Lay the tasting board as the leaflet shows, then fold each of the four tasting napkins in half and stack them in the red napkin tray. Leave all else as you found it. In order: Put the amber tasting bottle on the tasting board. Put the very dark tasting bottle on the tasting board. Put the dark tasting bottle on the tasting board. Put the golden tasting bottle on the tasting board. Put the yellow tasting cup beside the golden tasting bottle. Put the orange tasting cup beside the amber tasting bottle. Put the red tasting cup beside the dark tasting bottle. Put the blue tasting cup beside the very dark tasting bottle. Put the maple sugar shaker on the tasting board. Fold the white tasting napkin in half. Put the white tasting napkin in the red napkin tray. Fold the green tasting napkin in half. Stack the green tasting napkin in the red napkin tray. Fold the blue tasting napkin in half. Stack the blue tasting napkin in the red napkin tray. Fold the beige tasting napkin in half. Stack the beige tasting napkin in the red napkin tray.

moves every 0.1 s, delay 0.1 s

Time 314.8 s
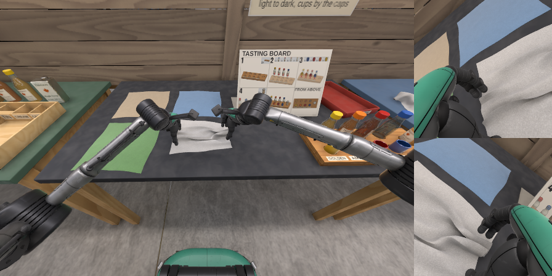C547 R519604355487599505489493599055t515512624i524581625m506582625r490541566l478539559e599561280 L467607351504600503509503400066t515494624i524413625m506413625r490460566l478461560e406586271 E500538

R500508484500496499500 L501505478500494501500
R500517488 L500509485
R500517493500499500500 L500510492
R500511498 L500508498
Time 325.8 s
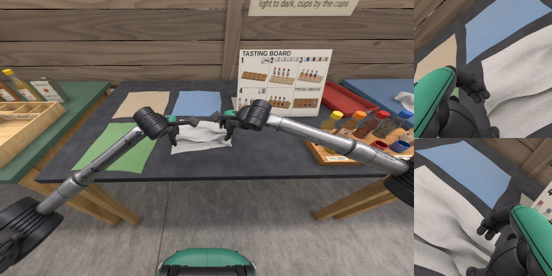C547 R517603355486598511489487599055t515512625i524582625m506582625r490540566l479540559e599562279 L467605348502599511509510401049t515485625i523422626m506420625r490460566l479461560e404586268 E500538

R495496512503503501500t501483499i500514500m500517500 L498497510504505500500t500518499i500482499m500483500
R497502508502503500500t501487498i500509500m500513500 L499502507502503500500t500515498m500485500
R500508504501502500500i500506499 L500507504501502500500t500510499
R500512502501502500500i500504499 L501509502i500496499
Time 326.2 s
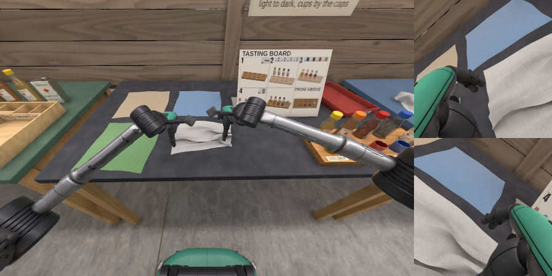C547 R515602360485598515493483598096t515490624i524602626m506604626r490540566l479540559e596563282 L466604352503599516503516401094t515507624i524398625m506398626r490460566l479461560e402585267 E500538

R500512502 L501509501500501500500
R500511502500502500500 L501509501500502500500
R500510502 L500509502
L500505501500501500500e498498500
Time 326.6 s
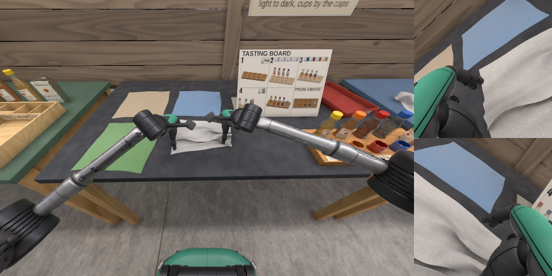C547 R515607361486598516495483598096t516487623i524604625m506606626r490540566l479540559e595565282 L466608353503599516501516401096t515512623i524394624m506394626r490460566l479461560e402586266 E500538

R500502500
hold
hold
hold
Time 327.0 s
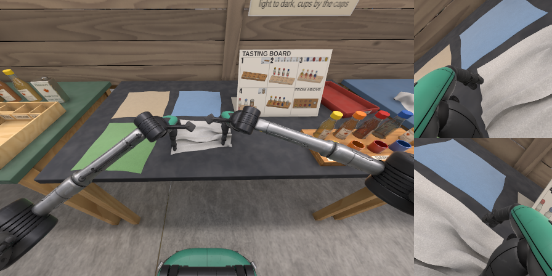C547 R515609361486598516496483598096t516487623i524604625m506606626r490540566l479540559e595566282 L466610353503599516500516401096t515512623i524394624m506394626r490460566l479461560e402585266 E500538

L500500500
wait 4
R500502501499500500500 L500502500
R500505502499500501500 L500505501
R500506502499500501500 L500506501499500500500
R500506501498500501500 L500505501
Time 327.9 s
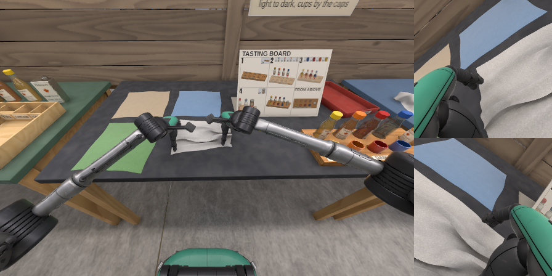C547 R515610361485598516496484599096t516487623i524604625m506606626r490540566l479540559e594566282 L466611354503599516500516401096t515512623i524394624m506394626r490460566l479461560e402586266 E500538

R500506501 L500505502499500500500
R500506501499500501500t499501501 L500506501
R500506499499500500500 L500506499
R500506496 L499506497
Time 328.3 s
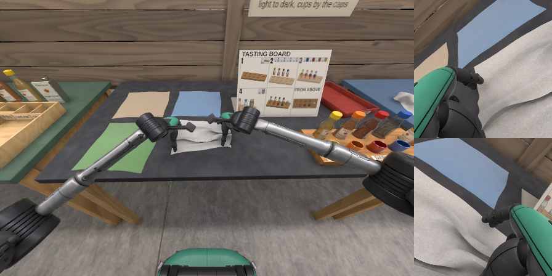C547 R515611362484598513496486599096t515487623i524604625m506606626r490540566l479540559e594566282 L466612354504599514500514401096t514513622i524394624m506394626r490460566l479461560e402586267 E500538

R500506491 L499506493t502499500
R500505486t499500500 L500506490t502500500
R500505483 L500506488
R501506483t500494499 L500506487t502506499
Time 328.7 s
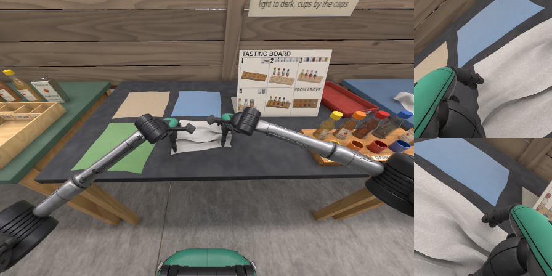C547 R515611359484598512496487599096t515493624i524604625m506606626r490540566l479540559e595566281 L466612352504599514500514401096t514507624i524394624m506394626r490460566l479461560e402586266 E500538

R501506483t500492498 L500507486t502510497
R500506482t499488496 L500507486t502515495
R501506482t499485495 L500508485t502518494
R501506482t499484495 L500507485t503520494
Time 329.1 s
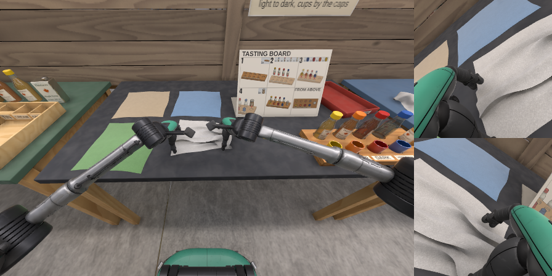C547 R515611353484598513496486599094t515497626i524604625m506606626r490540566l479540559e598567278 L466612348504599514500514401091t515500625i524394624m506394626r490460566l479461560e400586263 E500538

R500506482t499484495 L501507485t501517495
R500506482t499484494 L501506486t502514495
R501505482 L500505486t501510496
R501505482t499487495 L500505487t497507497
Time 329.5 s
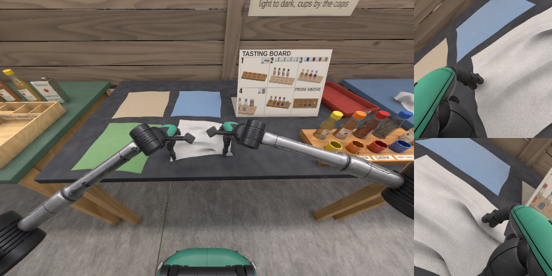C547 R515611346484598513496487599096t516489623i524604625m506606626r490540566l479540559e600567276 L466612342504599514500514401096t517511622i524394624m506394626r490460566l479461560e398587260 E500538

R501504482t498491496 L500504487t500505498
R500504482t498493497 L500504487
R500504483t498495498 L500504486t500505498
R500504483t498497499 L500504486t499506498
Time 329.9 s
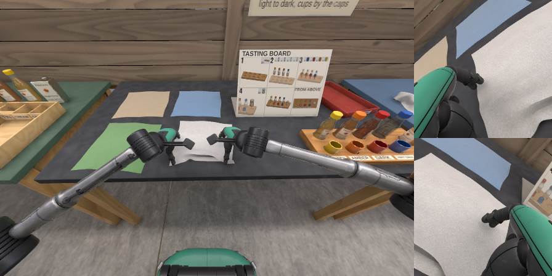C547 R516612340484598513496487599096t515482621i524604625m506606626r490540566l479540559e602567273 L466612338504599514500514401096t517512622i524394624m506394626r490460566l479461560e397587258 E500538

R501504483 L500504487t496506498e493498493
R501504483t499496498 L500505487t501507498
R501504486 L500505489t500507497
R500505489 L500505491t500508497
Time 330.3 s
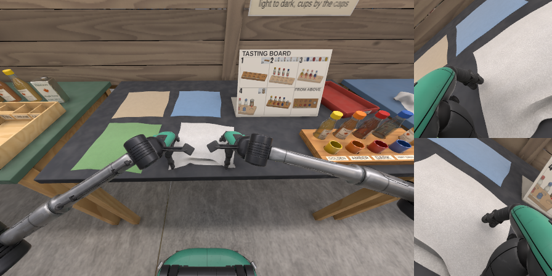C547 R516611334484598513496487599096t515488623i524604625m506606626r490540566l479540559e604567271 L466612333504599514500514401096t517510623i524394624m506394626r490460566l479461560e395586256 E500538

Lt496509496
L500505496t500509497
Rt500491497 Lt499509497
Rt500490497 Lt498509497
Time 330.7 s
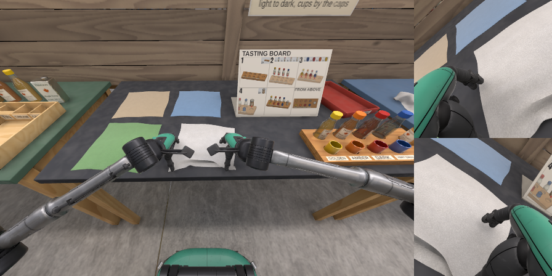C547 R516611332484598512496487599096t514490624i524604625m506606626r490540566l479540559e605567271 L466612332504599514500514401096t517511622i524394624m506394626r490460566l479461560e394586255 E500538

Rt500490496 Lt501510496
Rt500489496 Lt499510496
Lt501509496
Lt500507497
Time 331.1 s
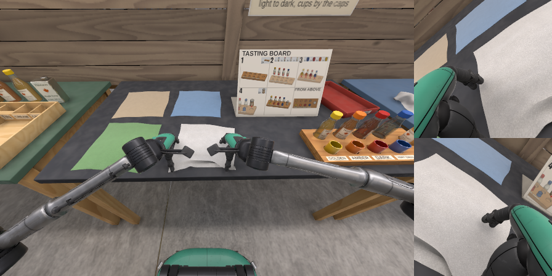C547 R516611332484598512496487599096t515488623i524604625m506606626r490540566l479540559e605567271 L466612332504599514500514401096t517514622i524394624m506394626r490460566l479461560e394586255 E500538

hold
Rt501492497 Lt500506498
R500504497 L500504498t502506498
R500501497 L500501498t502505498
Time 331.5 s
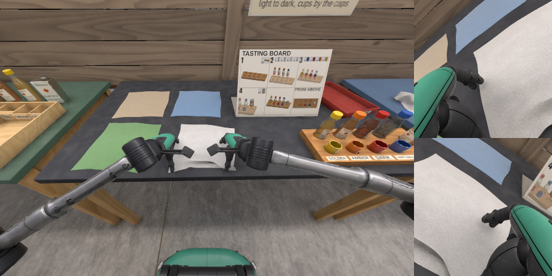C547 R516611332484598512496487599096t515487623i524604625m506606626r490540566l479540559e605567271 L466612332504599514500514401096t518514622i524394624m506394626r490460566l479461560e394586255 E500538

R500498497501500501500 L501498499t500505498
R500494498t500498499 L502495499t499503498
R499492500501500502500t500506502 L501493501t498499501
R493493503500499506500t500507503 L500493509501500497500t497495502
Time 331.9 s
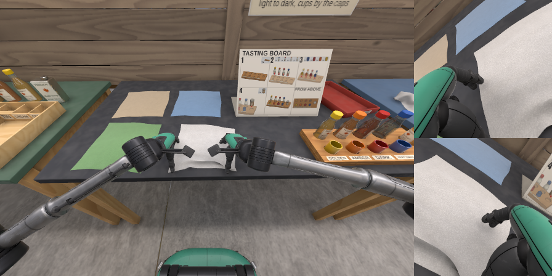C547 R516610331483598513496486599096t516480620i524604625m506606626r490540566l479540559e605567270 L467611331503599514500514401096t518519620i524394624m506394626r490460566l479461560e394586255 E500538

R487495506499498511500t500506503 L500495516500501494500t497494502
R484497507499498513500 L500496520500501493500t498496501
R484498507500499512500 L500497519500501494500
R489503507500499508500 L499503514500500496500
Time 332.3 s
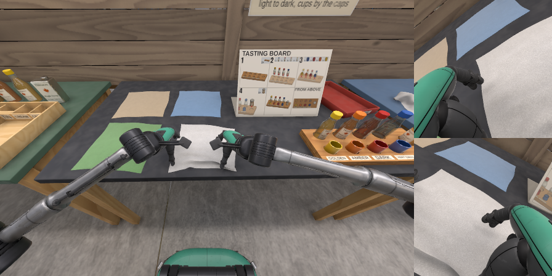C547 R511608333470595511496487599096t516488623i524604625m506606626r490540566l479540559e605567270 L467609337510599514500514401096t515512623i524394624m506394626r490460566l479461560e395586257 E500538

R494508507 L499508509
R498509504 L500509504
R499507501 L500507501
R500506500 L500506500
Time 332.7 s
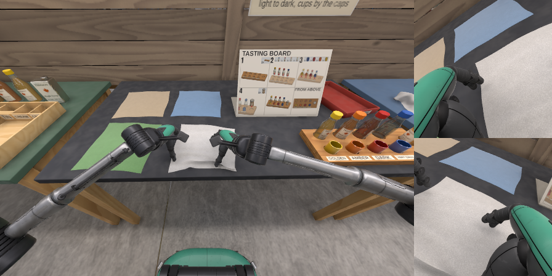C547 R507610336464592511496487599096t516488623i524604625m506606626r490540566l479540559e604569270 L467611341514598513501514401096t515512623i524394624m506394626r490460566l479461560e396586257 E500538

R500506500 L500506499
R500505499 L500506497
R500504497 L500506496
R500504495t498500500 L500506493
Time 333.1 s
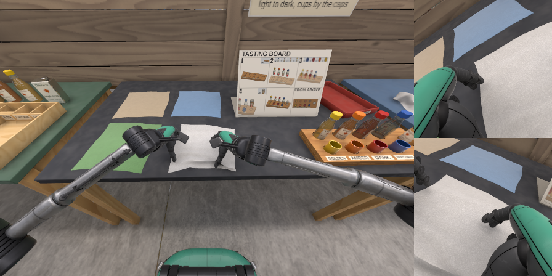C547 R507612336463592511496487599096t516488623i524604625m506606626r490540566l479540559e603570271 L467612342514598513501514401096t515511623i524394624m506394626r490460566l479461560e396587258 E500538

R500504494 L500506490
R500504493 L501506488t501504499
R499505492t498495499 L501507488t501508497
R499505491t498493498 L500507487t501513496
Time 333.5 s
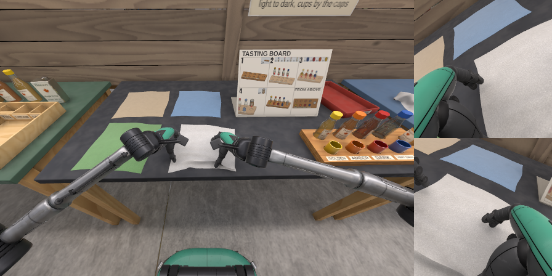C547 R507611334463592510496487599096t516493624i524604625m506606626r490540566l479540559e604570270 L467612339514598513501513401094t515503625i524394624m506394626r490460566l479461560e395586256 E500538

R499506491t498490497 L500508486
R500505491t497489496 L501507486t502515497e493497492
R500505491t497488495 L501507487e494497492
R499505491t496488495 L501507487t501513497e495499491
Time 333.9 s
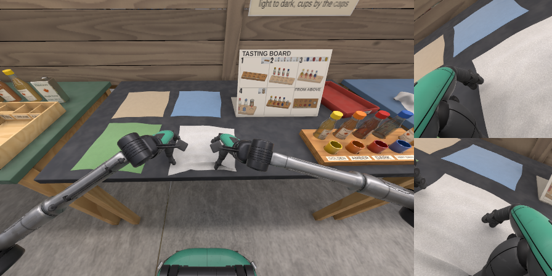C547 R507611332463592511496487599096t517494625i524604625m506606626r490540566l479540559e605570269 L467612335514598513501514401092t516502624i524394624m506394626r490460566l479461560e393586254 E500538

R499505492t496489495 L501507486t501513497e495500490
R500504492t497492497 L501507486e494500491
R501503492t498494497 L500507487t502513497e495500491
Rt496497498 Lt501512497e497501492
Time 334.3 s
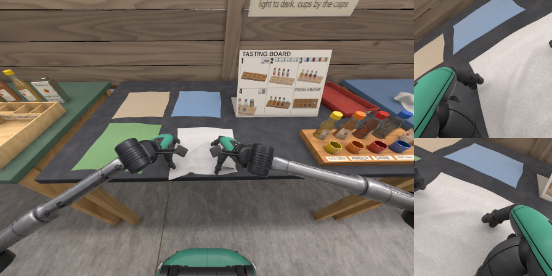C547 R507612329463592510496487599096t516486622i524604625m506606626r490540566l479540559e605570268 L467612331514598514501514401092t517501624i524394624m506394626r490460566l479461560e391585252 E500538

R500503497t497497498
Rt495498499 L501507496
Rt498498499 Lt501512498
Rt496498499 Lt500512498
Rt498498499 Lt499512498
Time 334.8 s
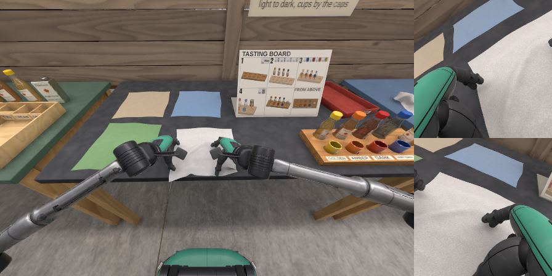C547 R507612328463592511496487599096t515486622i524604625m506606626r490540566l479540559e606570267 L467612329514598513501513401091t518500624i524394624m506394626r490460566l479461560e391585251 E500538

Rt496499499 Lt499511498
Rt498499500
Rt496499500 Lt498511498
Rt498499500
R500503499t497500500 Lt498510498
R501500499t496500499
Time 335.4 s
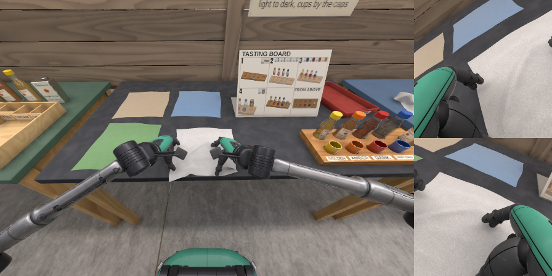C547 R507612328463592510496487599096t515486622i524604625m506606626r490540566l479540559e605570267 L467612329514598513501513401090t517499625i524394624m506394626r490460566l479461560e391585251 E500538

R501496499500500499500t497500499 Lt499509498
R501494500499500499500
R502492500t500501501 Lt498508499
R508494501500500499500t502501502
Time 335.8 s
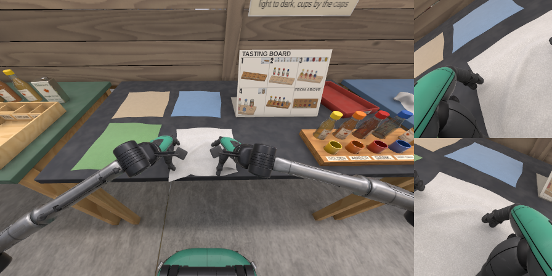C547 R507610328464593509496488599096t512486621i524604625m506606626r490540566l479540559e606570268 L467612329514598513501513401090t517499624i524394624m506394626r490460566l479461560e391585251 E500538

R515496503500501498500t503501501
R517498503500501497500
R518498503500500497500
R518498504500500497500
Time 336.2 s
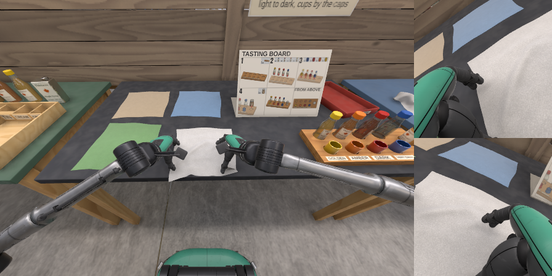C547 R513609329466594510497489599096t515488623i524604625m506606626r490540566l479540559e609567266 L467612329514598513501513401090t517499625i524394624m506394626r490460566l479461560e391585251 E500538

R517499504500500497500
R515503505
R513508506 Lt498508498
R507509504
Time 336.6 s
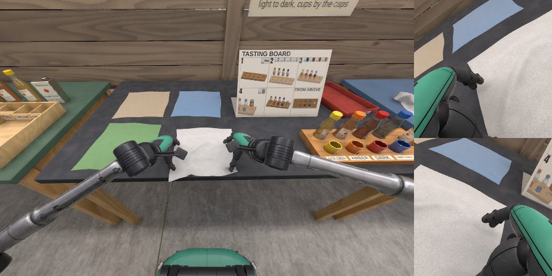C547 R520609330470595510496489599096t515488623i524604625m506606626r490540566l479540559e612563263 L467612329514598513501513401090t517499625i524394624m506394626r490460566l479461560e391585251 E500538

R502507502
R500506501
R500506500
R501505497
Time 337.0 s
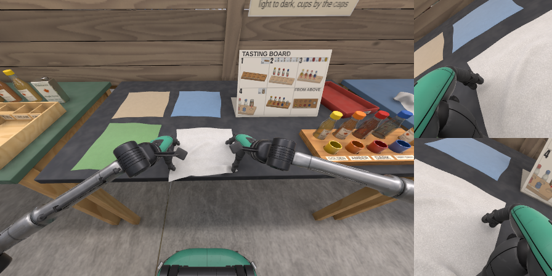C547 R522612331470595510496489599096t516487623i524604625m506606626r490540566l479540559e613563262 L467612329514598513501513401090t517499624i524394624m506394626r490460566l479461560e391585251 E500538

R502504494 Lt499508499
R502504492
R502504492t497498499
R502504491
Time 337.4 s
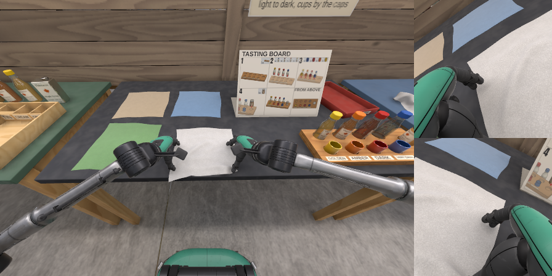C547 R523612330470595509496489599096t518492624i524604625m506606626r490540566l479540559e614563261 L467612329514598513501513401090t517499624i524394624m506394626r490460566l479461560e391585251 E500538

R502505491t496493498
R503505491500500499500t495490497
R502504490t494488496
R502502491t493487495
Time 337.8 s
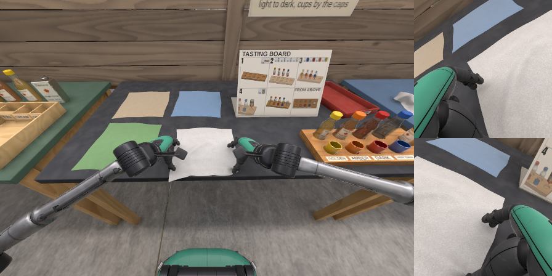C547 R524612327470595509496489599095t519496625i524604625m506606626r490540566l479540559e615562259 L467612329514598513501513401090t517499624i524394624m506394626r490460566l479461560e391585251 E500538

R502498493t493488495
R500492498t494491496
R498487502t501501501 Lt499508499
R498491503t503505503
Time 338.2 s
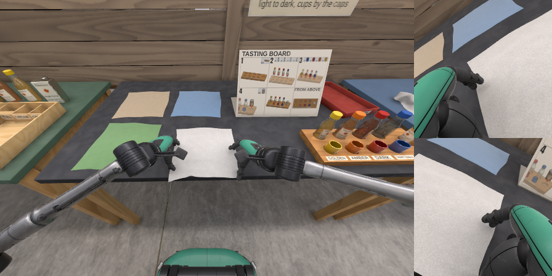C547 R524610325471595509496489599096t511482620i524604625m506606626r490540566l479540559e616561257 L467612329514598513501513401090t517499624i524394624m506394626r490460566l479461560e391585251 E500538

R499496502
Rt502503501
hold
hold
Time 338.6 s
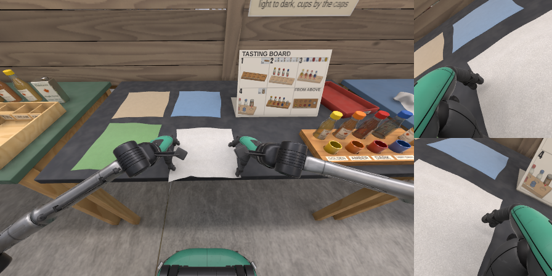C547 R524608325470595509496489599096t515488623i524604625m506606626r490540566l479540559e616561258 L467612329514598513501513401090t517499624i524394624m506394626r490460566l479461560e391585251 E500538

Lt500508499
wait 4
R498500505 L500503499
R496499510500500499500 L501500500499501500500
R496499513 L502497501498501500500
R496499513499500499500 L501493502t500506499
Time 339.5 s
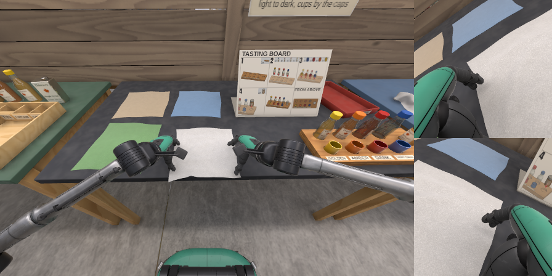C547 R523608327471595509496489599096t515488623i524604625m506606626r490540566l479540559e615561260 L467612329514598512500512401094t517503624i524394624m506394626r490460566l479461560e391585251 E500538

R497500511 L502494505500499503500t498505500
R496501510500500499500 L505497509500499505500t498505500
R497503509501501498500 L506499511500499506500
R496503509 L505499510500499505500
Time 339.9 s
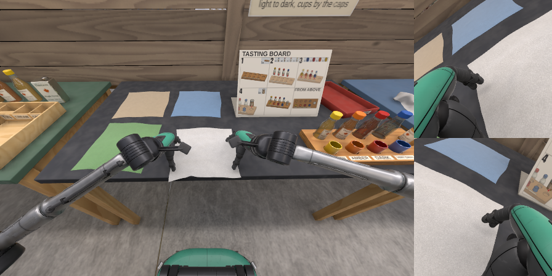C547 R522608332472596508496490599096t515488623i524604625m506606626r490540566l479540559e612563264 L469610331510599511500511401096t516511623i524394624m506394626r490460566l479461560e394586255 E500538

R498506507500500499500 L503503507500500503500
R499508504 L501507504
R500508501 L500508502
R500506500 L500506501
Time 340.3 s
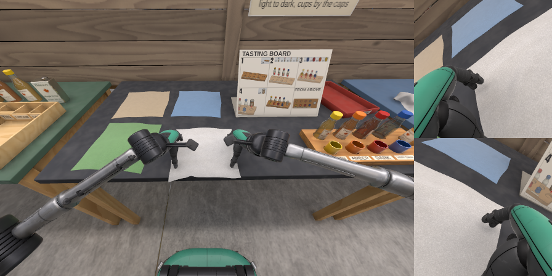C547 R521611335474596509496490599096t515488623i524604625m506606626r490540566l479540559e610564266 L470611334505599511500511401096t515512623i524394624m506394626r490460566l479461560e398587259 E500538

R500505500 L500505500
R500504500 L500506499
R500504497 L500506497
R500504494 L500506494
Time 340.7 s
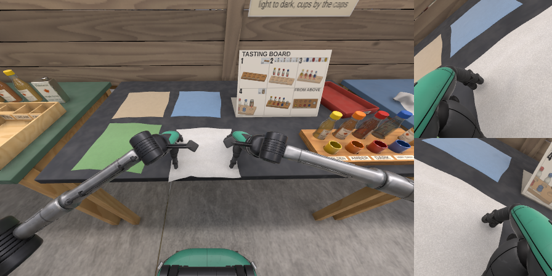C547 R521612336474596509496490599096t515487623i524604625m506606626r490540566l479540559e610565266 L470613335505599511500511401096t515513623i524394624m506394626r490460566l479461560e398588259 E500538

R500504492 L500506492
R499504490 L500506492
R499505489 L500506491t501505499
R500505490t500493498 L500507491t501508498
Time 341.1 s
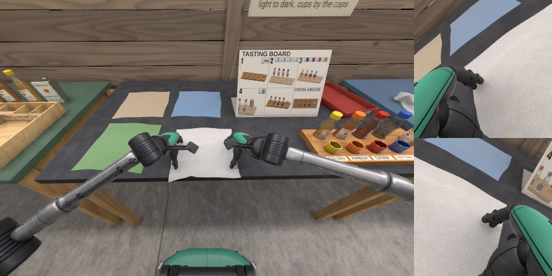C547 R521612333474596508496490599096t515494624i524604625m506606626r490540566l479540559e610565265 L470612333506599510500510401096t514506625i524394624m506394626r490460566l479461560e397588258 E500538

R500506489t500490497 L500507490t502511497
R499506489t499488496 L500507490t502515495
R499506488t499486495 L500507489t502518494
R499505489 L500507490t502520493
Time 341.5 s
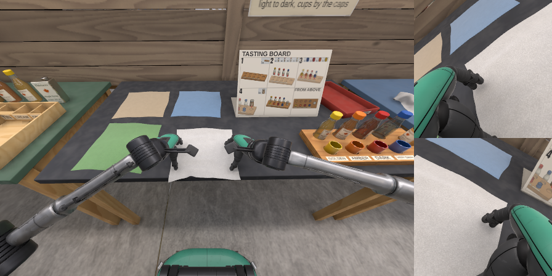C547 R521612330474596508496490599094t516496625i524604625m506606626r490540566l479540559e611565263 L470612330506599510500510401092t514501626i524394624m506394626r490460566l479461560e397588256 E500538

R500500492t497491497 L500502492t501518494
R500494496t494496499 L500496495t501515494
R500488498t499500500 L500490497t503508496
R500486499t501503502 L500486499t500495502
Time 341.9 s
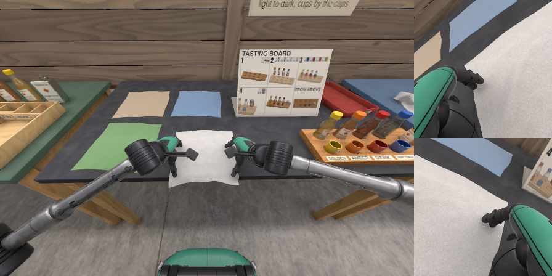C547 R521611327474596508496490599096t513484621i524604625m506606626r490540566l479540559e612564262 L470612327505599510500510400096t516521619i524394624m506394626r490460566l479461560e396588255 E500538

R500486499t503504502 L500486499t499490505
R500487499 L500487498t498490505
R500491499 L500491499
hold
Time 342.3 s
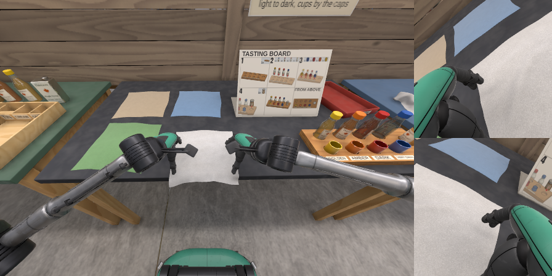C547 R521605327474596509496490599096t515488623i524604625m506606626r490540566l479540559e613562263 L470606327505599511500511401096t516514622i524394624m506394626r490460566l479461560e396587257 E500538

hold
hold
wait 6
B496500500
B486501500
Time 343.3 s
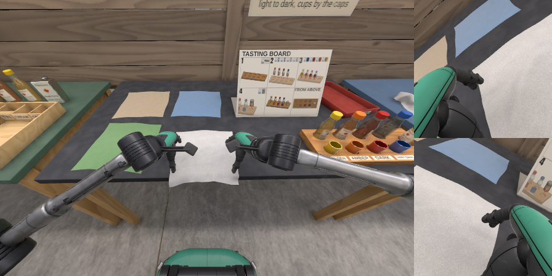C547 R521605326474596509496490599096t515488623i524604625m506606626r490540566l479540559e613562263 L470606327505599511500511401096t516512623i524394624m506394626r490460566l479461560e396587257 E500538

B473502500
B460503499
B449504499
B441504499
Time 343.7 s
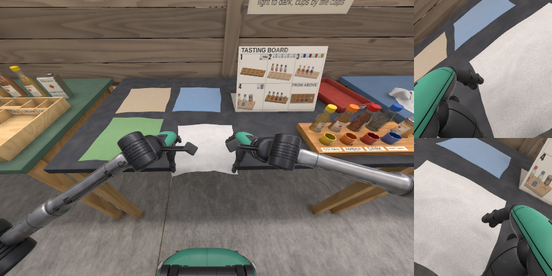C547 R521605326474596508496490599096t515488623i524604625m506606626r490540566l479540559e613562265 L470606327505599510500510401096t516512623i524394624m506394626r490460566l479461560e396587259 E500538

B438504500
B439504500
B442504499
B449504499
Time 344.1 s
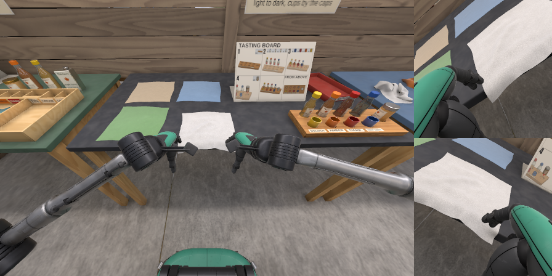C547 R521605327474596509496490599096t515488623i524604625m506606626r490540566l479540559e613562266 L470605327505599511500511401096t516512623i524394624m506394626r490460566l479461560e396587260 E500538

B459503499
B471502500
B485501500
hold
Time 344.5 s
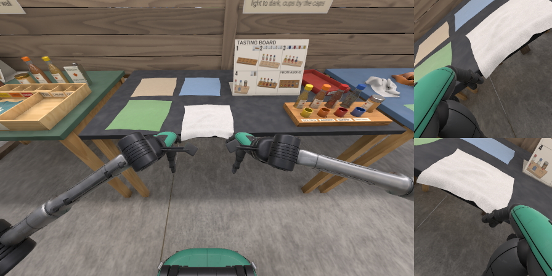C547 R521604327474596509496489599096t515488623i524604625m506606626r490540566l479540559e613562265 L470605327505599511500511401096t516512623i524394624m506394626r490460566l479461560e396587259 E500538

hold
hold
hold
hold
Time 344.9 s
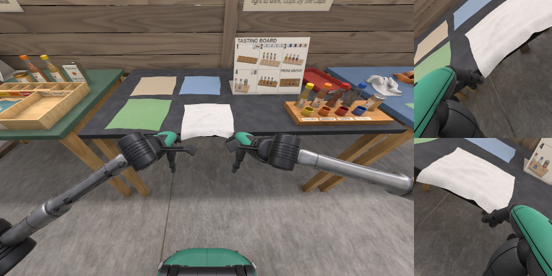C547 R521605326474596509496490599096t515488623i524604625m506606626r490540566l479540559e613562262 L470606327505599511500511401096t516512623i524394624m506394626r490460566l479461560e396587256 E500538

hold
hold
hold
hold
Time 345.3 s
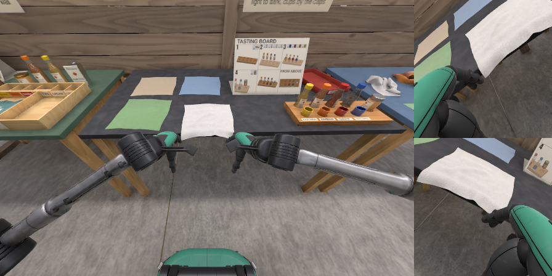C547 R521605326474596509496490599096t515488623i524604625m506606626r490540566l479540559e613562263 L470606327505599511500511401096t516512623i524394624m506394626r490460566l479461560e396587257 E500538

hold
hold
hold
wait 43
R506498502t500509502i500496501m500496500 L502501505506500500500t499492501i500508501m500504499
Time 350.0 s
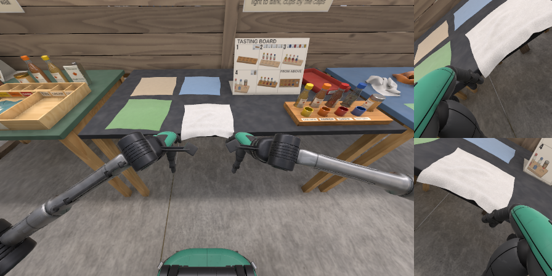C547 R521605326474596509496490599096t515488623i524604625m506606626r490540566l479540559e613562263 L470606327505599511500511401096t516512623i524394624m506394626r490460566l479461560e396587257 E500538

R512497504t500515502i500490501m500491500 L503502510513500501500t499486501i500514501m500509499
R515496505t500516501i500489500m500489500 L504503512515499501500t500485501i500515501m500512500
R515496505500500499500t500511500m500489500 L504503512515499500500t500487500i500513500m500513500
R515495506t500509500i500493499m500488500 L504503512516500500500t500487500i500512500m500513500
